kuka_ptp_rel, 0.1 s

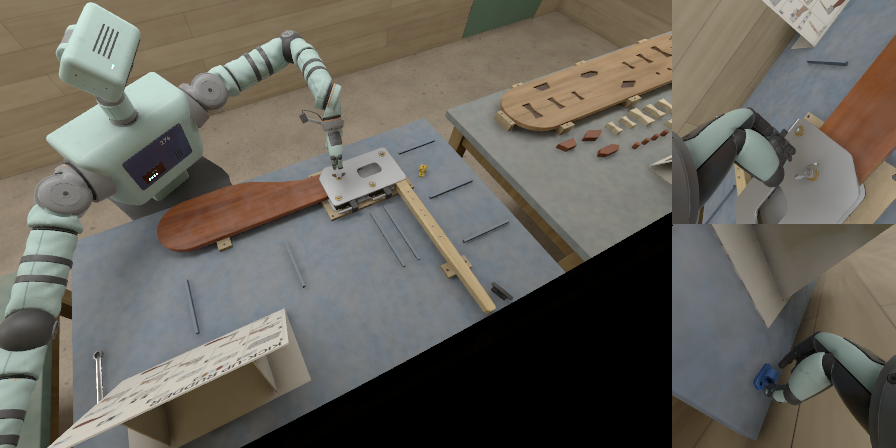R joints 56 62 12 27 99 -92 -77, 587 -633 28, 34 -26 -90, 61 80 0, 16, tips 13 19 104, 13 60 105, 5 36 62. L joints 57 93 -40 112 117 -62 13, 503 308 113, 0 0 -100, -78 63 0, 0, tips 17 -37 68, 14 -40 105, 5 -36 62. Torso joints 191. Base. Camera 897 -210 845, -32 41 -85, 82 58 -3

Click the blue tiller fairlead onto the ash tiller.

R: PTP_REL {A1 -0.05, A2 -0.19, A3 0.02, A4 -0.44, A5 -0.14, A6 0.42, A7 -0.62}
R: GRIP(16.3)
L: GRIP(0.6)
